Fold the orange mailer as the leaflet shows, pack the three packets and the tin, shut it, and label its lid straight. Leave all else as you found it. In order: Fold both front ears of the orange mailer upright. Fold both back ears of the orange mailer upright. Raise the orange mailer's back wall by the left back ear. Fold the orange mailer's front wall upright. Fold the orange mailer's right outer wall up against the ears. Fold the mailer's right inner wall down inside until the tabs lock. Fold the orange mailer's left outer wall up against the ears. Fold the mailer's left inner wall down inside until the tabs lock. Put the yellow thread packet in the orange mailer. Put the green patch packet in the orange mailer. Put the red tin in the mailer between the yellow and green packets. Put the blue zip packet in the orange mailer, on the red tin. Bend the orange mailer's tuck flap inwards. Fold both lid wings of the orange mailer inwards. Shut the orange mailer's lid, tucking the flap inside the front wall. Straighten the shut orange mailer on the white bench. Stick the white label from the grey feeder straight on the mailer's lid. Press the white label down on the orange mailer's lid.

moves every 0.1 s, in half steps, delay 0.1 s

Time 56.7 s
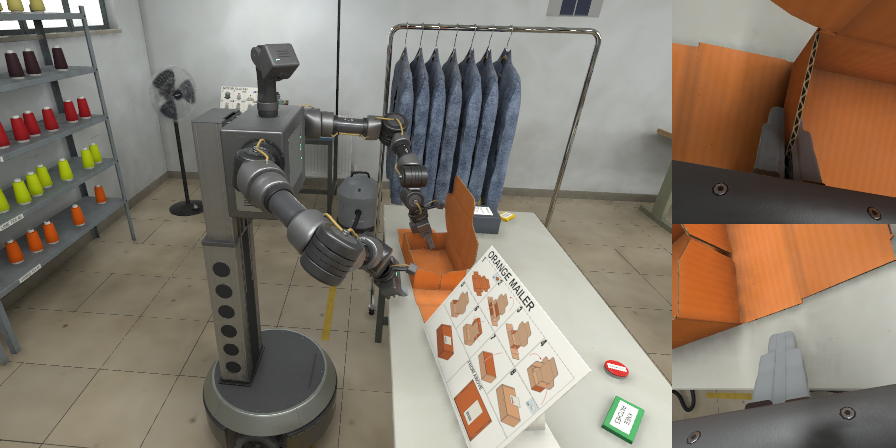C527 R556689507554577534500540409000e499608428 L593694588544590497497499400003e556598641

R523530503500504492500 L504522504480498497500
R531522503500504494500 L504522504480498497500
R547514502 L504522504486498497500
R555508502
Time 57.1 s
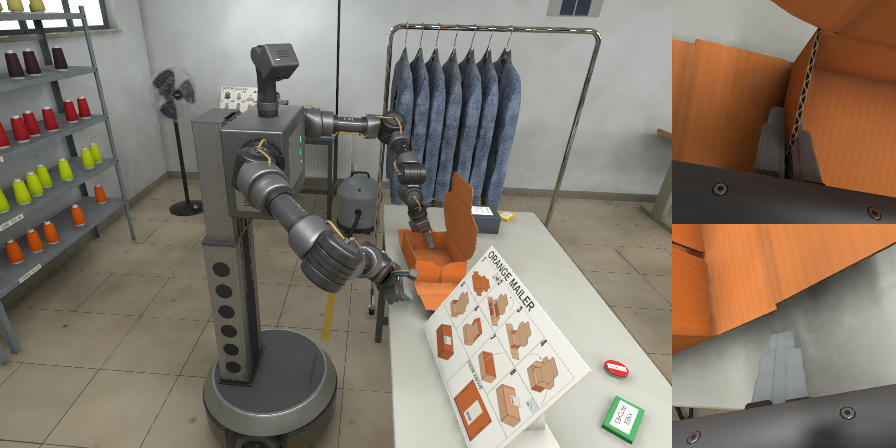C527 R561694508558575533500540408000e501613430 L593694588544589487497487401003e555599649

R545502503 L504522501506498497500
R527502507 L504522501514498497500
R514500509503500500500 L504522501520500497500
R511494514504498501520 L504522501521500496500
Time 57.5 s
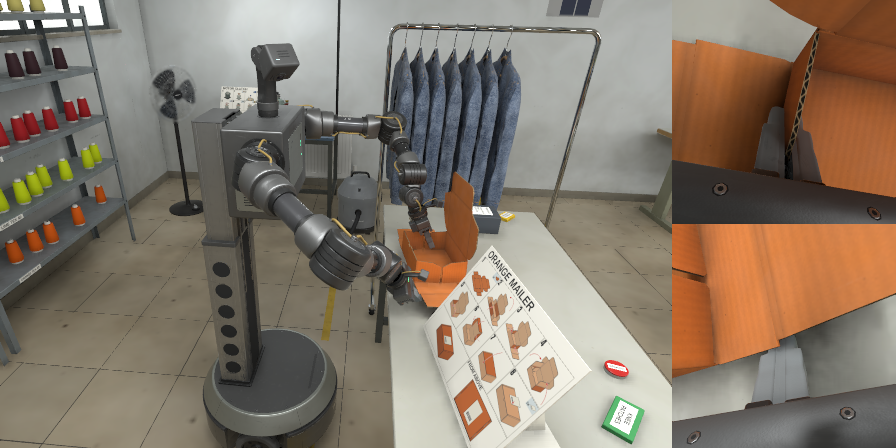C527 R567694508558575532500540408000e504613432 L593694588544589491497491400003e555598647

R510486516507498502500 L503522503518500496500
R511478517510498502540
R511474517514498503536
R513474516514498503540
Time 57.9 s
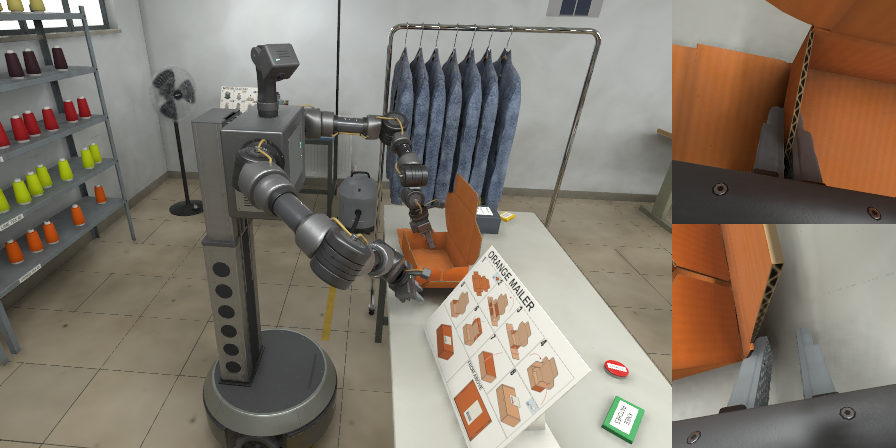C527 R567691511557573537500545411029e504612433 L594694588544590498498498400003e556597641

R511480511510498504528
R511480509506498506500 L501522501
R515462507503496509500e518456504
R523442506501492516500e525440509
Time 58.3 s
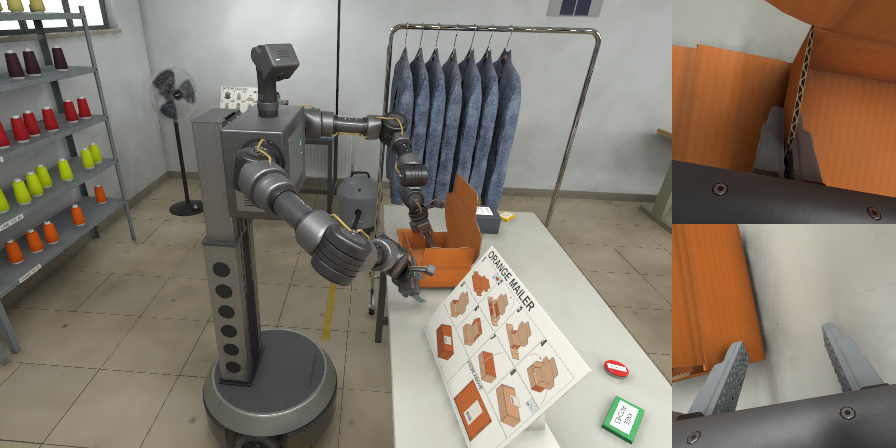C527 R569686512553574542500550413064e505608433 L594694588544590498498498400003e556598641

R535432508501486521500e535430519
R548432515501484527500
R569452545501484530500
R581474575500486528500
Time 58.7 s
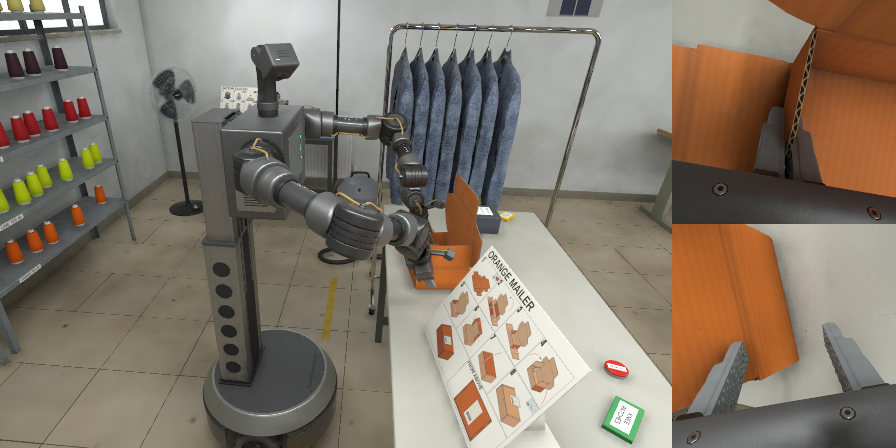C527 R578674516536581547500550413064e515595439 L594694588544590499498500400003e556597640

R561504586500490520500
R530524577
R508536548
R503534525497500500500
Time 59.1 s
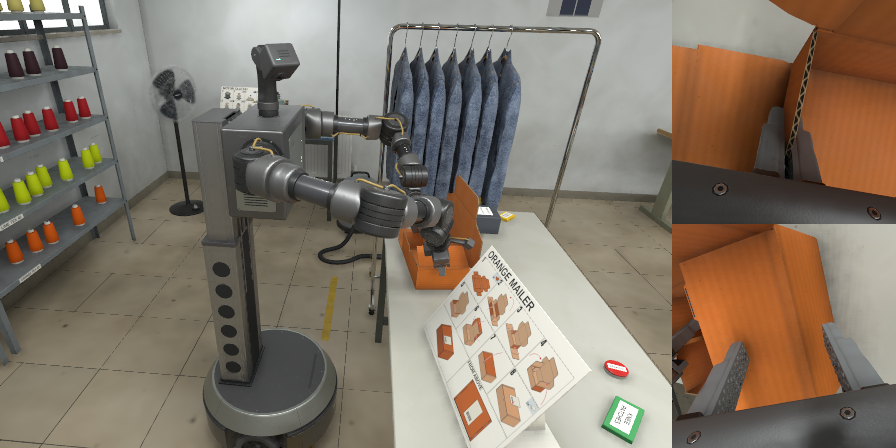C527 R585676530527583548500550413064e526596454 L594694588544590499498500400003e556597639

R503530511486500500500 L501522501
R501522510472500500497
R503516509462500501500
R503514503460500502496e539460574 L501522501
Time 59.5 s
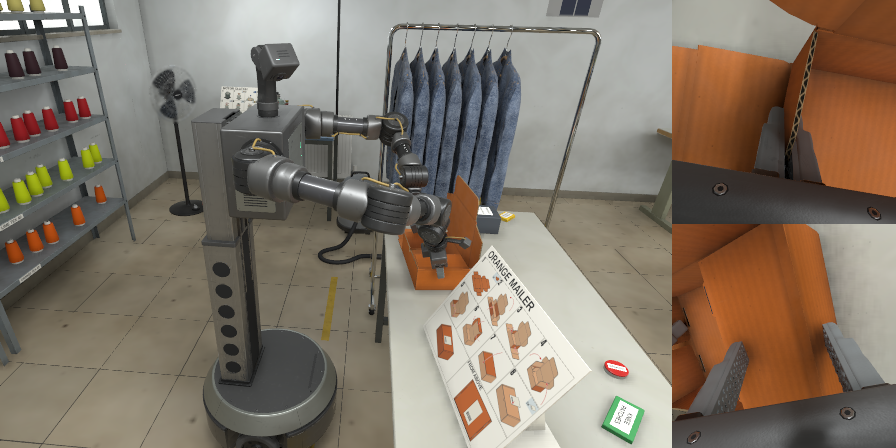C527 R585680531527590535500536407063e531594462 L594694588544590499498500400003e556597640

R503516503462500501500
R504518501462500501497
R503520500462500501500
R504524499463500500493
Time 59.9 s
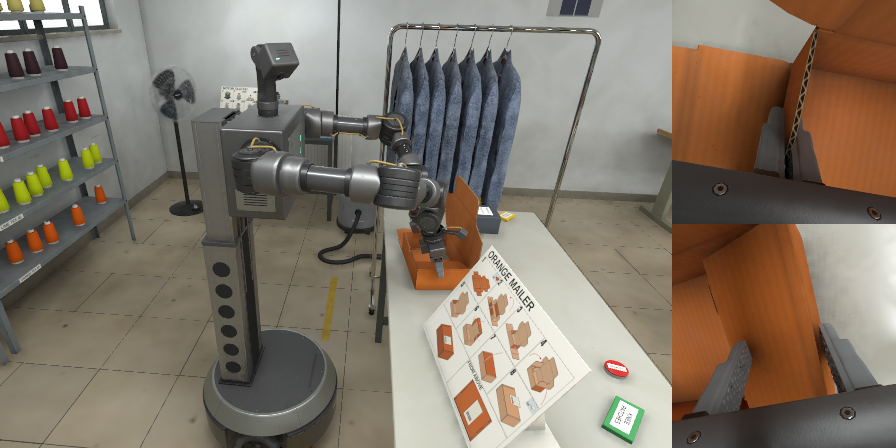C527 R585682531527596510500510401058e538589477 L594694588544590499498500400003e556597639

R510536496476500501500
R516552496490500501492
R521562493
R521564496501500499491 L501522501
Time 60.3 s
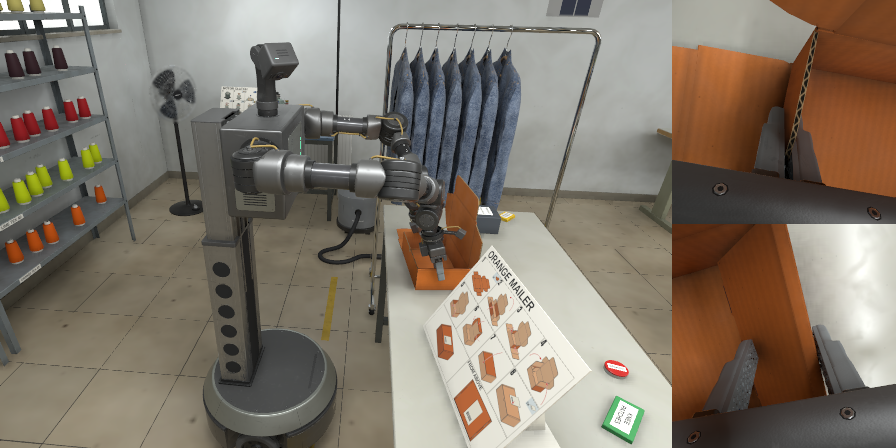C527 R586688530527596499500499400047e540590485 L594694589544590499498500400003e556597639

R518546496500500500494
R510530499500500500490
R507512493500500500486
R504504484500500500471 L501522499
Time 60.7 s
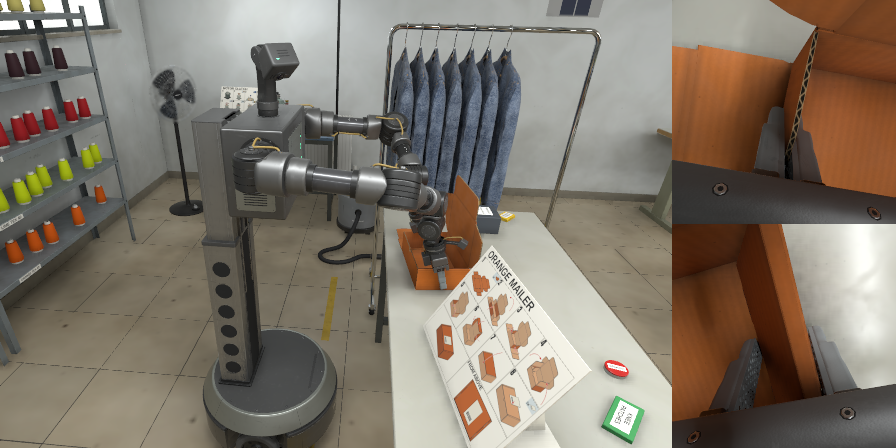C527 R589695528527596500500500400033e540596485 L594694589544590499498500400003e556597640

R503502486
R503502483497500500490
R503502486497500500490
R503502486496502501490
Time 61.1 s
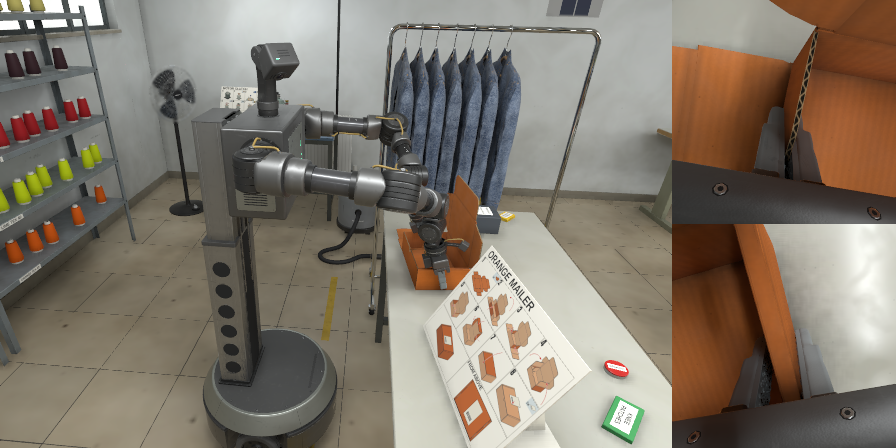C527 R589694527528596502501502400019e540596483 L594694589544590499498500400003e556597639

R503502489496502501480 L501522501
hold
hold
hold
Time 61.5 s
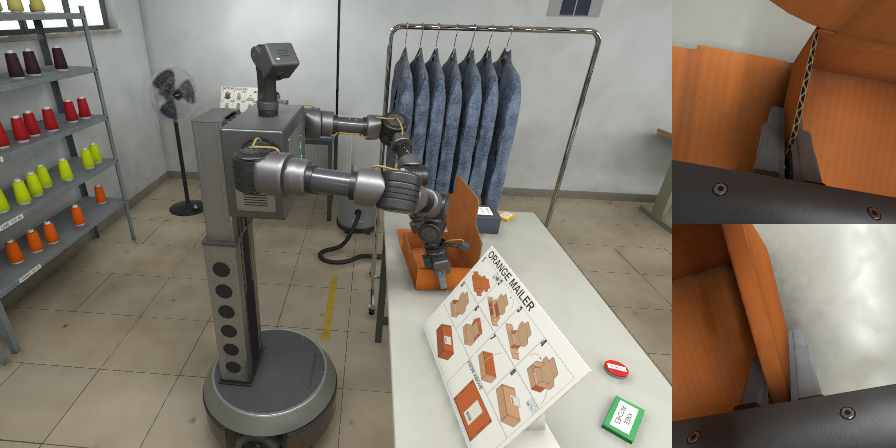C527 R589694525528596501501501400009e539596482 L594694588544590499497500400003e556597640

hold
hold
R506510497499502493500
R506516497499502487500
R506524497500502480500
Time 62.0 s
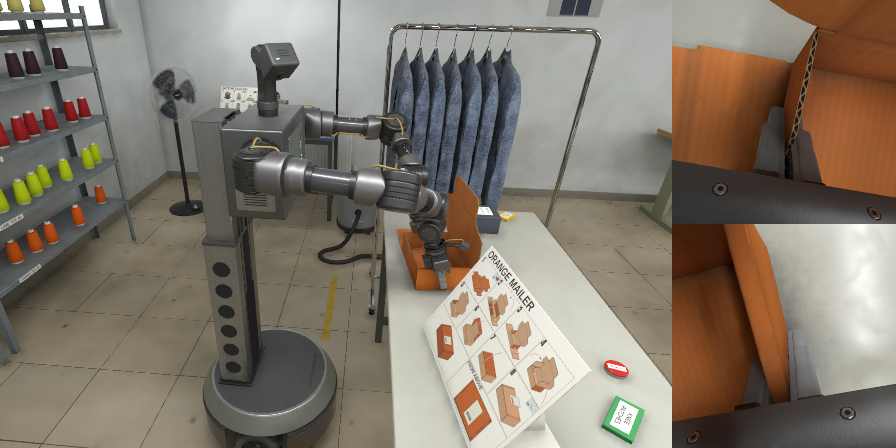C527 R589694525530595500502500400009e539596481 L594694588544590499497500400003e556597639

R506530497499504479500 L501520501500500497522
R503530497499504484500 L501514501
L499500501
L486464500
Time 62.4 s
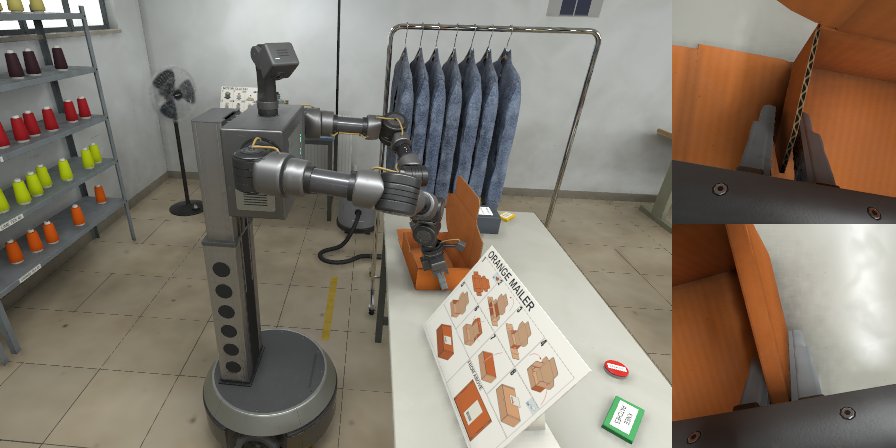C527 R589694525536593500501500400009e539596480 L593694589543590499498500400025e556597640

L470428498500498494500
R500522497 L462406498499496496500e498428507
R500518497500502492500e499508496 L456414507496496499492
L449438528487498498500
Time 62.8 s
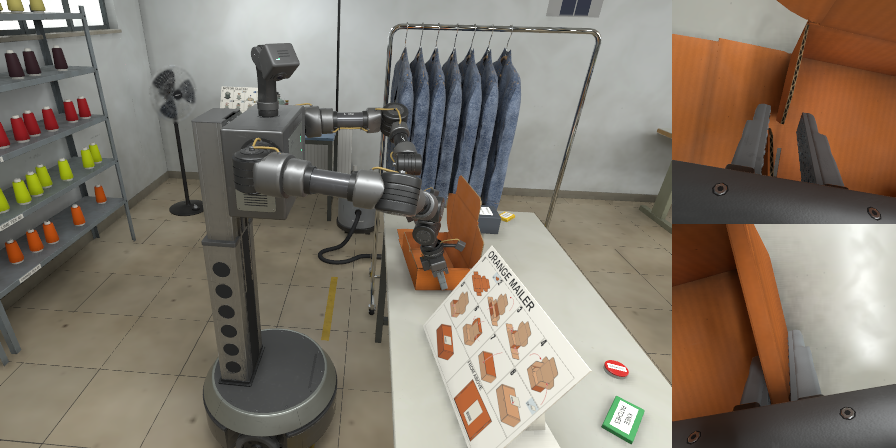C527 R589694525536593500500500400009e539596480 L586678589545589498499498400025e555585642

L440466550477498500485
L433496563470498498500
L431516559469498497483
L427538543469500494500
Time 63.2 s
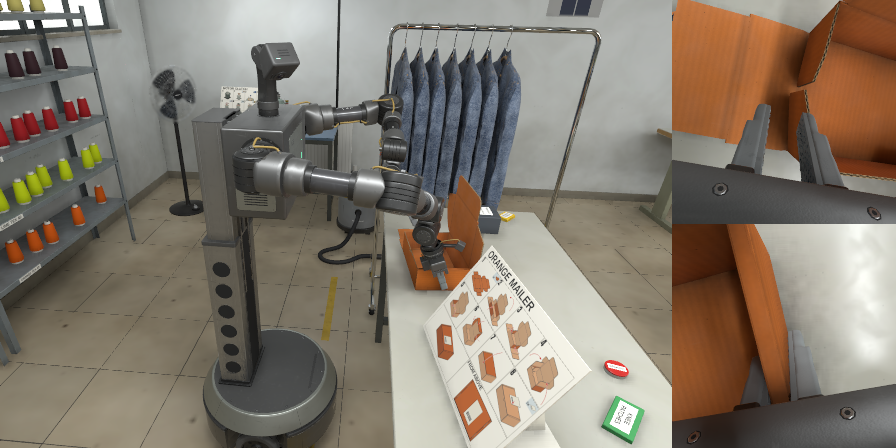C527 R589694525536593500500500400009e539596480 L573675599547586483500481402020e551586664

L426554527469500494480
L425566520472498494500
L430568518475498494500e422628612
L455544514483498494500
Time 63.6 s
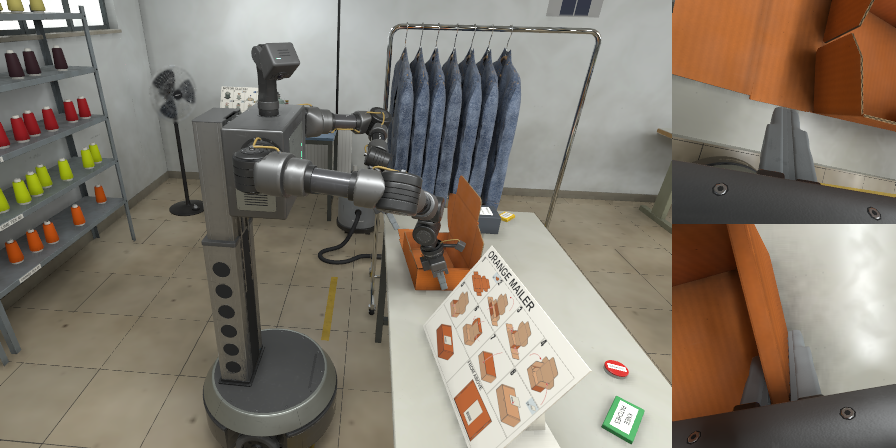C527 R589694525536593500500500400009e539596480 L558687604551580468500462407000e541607686

hold
L500502497
hold
hold
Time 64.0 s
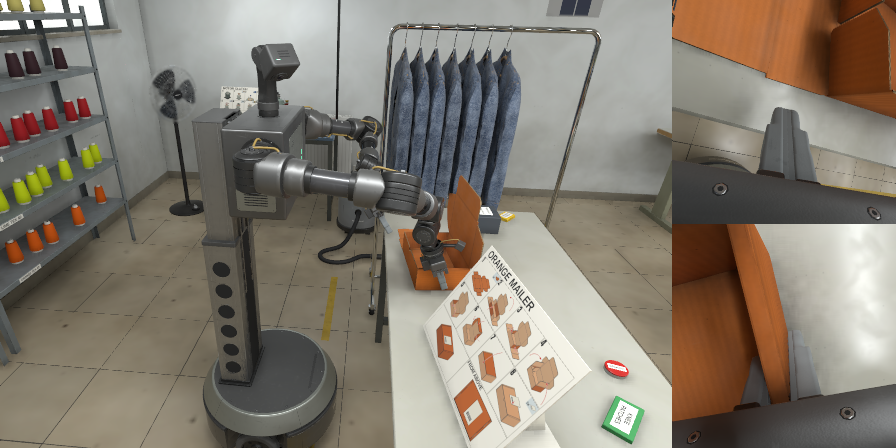C527 R589694525536593500500500400009e539596480 L556689605553578465499460409000e536613691

R500518500507500493500 L509514494499494496500
R501516499514500492500 L517526489500490492500
R501516499520500492500 L526528489500490492500
R501516499521502493500 L533520493500494494500
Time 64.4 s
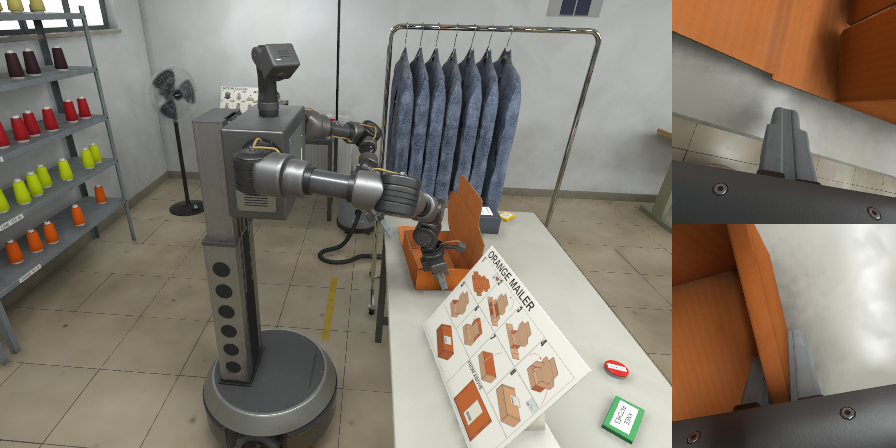C527 R589694525536593507500507400009e537597475 L558693603557575468502459409000e535619689

R501516499516502493500 L544512499
L552506499500500497500
R500516503494500491500 L542502495
R501516504486500491500 L524502493
